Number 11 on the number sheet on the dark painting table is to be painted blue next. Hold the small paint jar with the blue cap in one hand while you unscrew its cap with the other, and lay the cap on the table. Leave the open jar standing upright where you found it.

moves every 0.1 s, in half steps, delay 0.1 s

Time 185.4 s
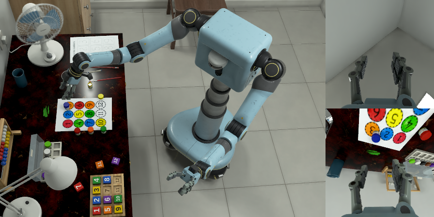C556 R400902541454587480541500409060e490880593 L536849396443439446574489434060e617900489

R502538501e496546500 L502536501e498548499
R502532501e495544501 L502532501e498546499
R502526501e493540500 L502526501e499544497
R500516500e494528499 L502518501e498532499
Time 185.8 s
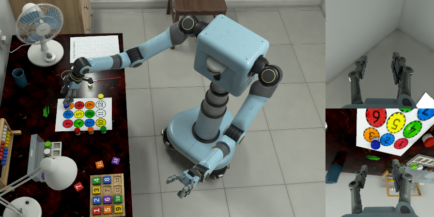C556 R401910541454587480541500409060e489890594 L536857396443439446574489434060e617910488

R499508502e496514500 Le498518499
hold
R502500501
hold
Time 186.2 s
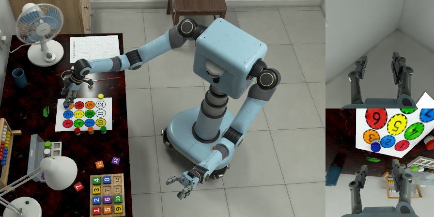C556 R400911541454587480541500409060e488892594 L536859397443438446574489434060e617912488

hold
hold
R503516507500500500490 L501500503
R506534513
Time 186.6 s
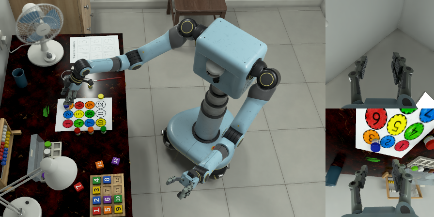C556 R400912541454587480541500409059e488892594 L536859397443438446574489434060e617912488

R504550516
R501558514
R495554509
R488540500
